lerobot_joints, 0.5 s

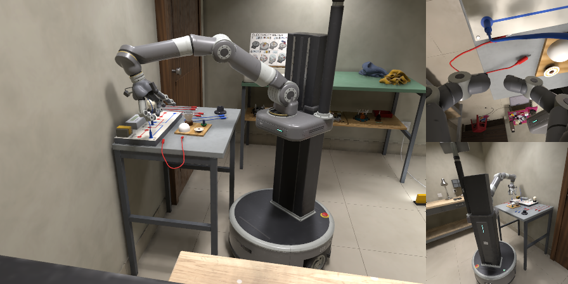R joints 15 50 -15 50 -30 126 79, 642 -210 931, -29 20 -94, -84 -52 15, 16, tips 0 -21 158, 30 123 158, 0 19 160, -30 118 163. Torso joints 607. Base. Camera 1254 1045 1396, -54 -74 -39, -80 59 -1
{"j1.pos": 15.4, "j2.pos": 49.7, "j3.pos": -14.7, "j4.pos": 50.4, "j5.pos": -30.5, "j6.pos": 126.3, "j7.pos": 78.6, "grip.pos": 11, "thumb_x.pos": 0.0, "thumb_y.pos": -20.8, "thumb_z.pos": 158.0, "index_x.pos": 30.3, "index_y.pos": 122.9, "index_z.pos": 158.3, "middle_x.pos": 0.0, "middle_y.pos": 18.9, "middle_z.pos": 160.2, "ring_x.pos": -30.3, "ring_y.pos": 117.8, "ring_z.pos": 163.1, "t1.pos": 607.1, "forward.pos": 0.0, "left.pos": 0.0, "turn_left.pos": 0.0}

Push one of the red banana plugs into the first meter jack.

{"j1.pos": 1.2, "j2.pos": 36.0, "j3.pos": -27.7, "j4.pos": 77.1, "j5.pos": -20.0, "j6.pos": 102.5, "j7.pos": 124.8, "grip.pos": 12, "thumb_x.pos": 0.0, "thumb_y.pos": -21.7, "thumb_z.pos": 158.3, "index_x.pos": 30.3, "index_y.pos": 124.7, "index_z.pos": 156.6, "middle_x.pos": 0.0, "middle_y.pos": 19.4, "middle_z.pos": 160.2, "ring_x.pos": -30.3, "ring_y.pos": 124.5, "ring_z.pos": 156.9, "t1.pos": 607.0, "forward.pos": 0.2, "left.pos": 0.0, "turn_left.pos": 0.0}
